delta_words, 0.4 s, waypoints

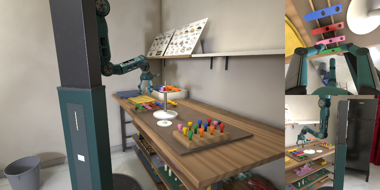R 25 243 1214, 0 100 -2, -38 -2 -92, 50, tips 0 -34 153, 29 17 152, -28 16 153. Base. Camera 401, -1 21 98, 100 3 0

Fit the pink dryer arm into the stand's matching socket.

R left 10 down 67 away 29 tipaway 1 ccw 13 close 1i499500500m500500500 B500500500
